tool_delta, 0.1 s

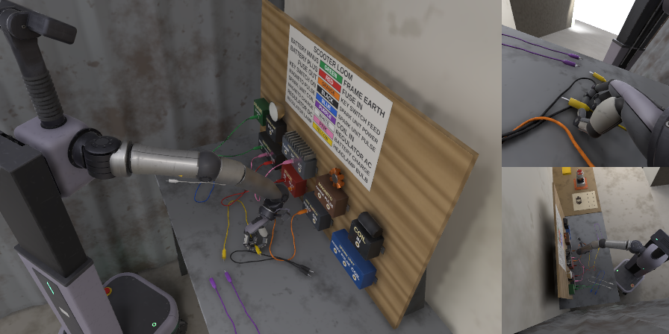R 14 1061 827, 10 86 -51, -98 -1 -20, 1, tips 14 28 90, 18 47 91, 5 36 59, -8 34 53. Base. Camera 1062, 0 65 76, 100 0 0

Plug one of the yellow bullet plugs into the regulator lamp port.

R511500461505500491499t501506498i499495498m501500497r500500498 B500500500
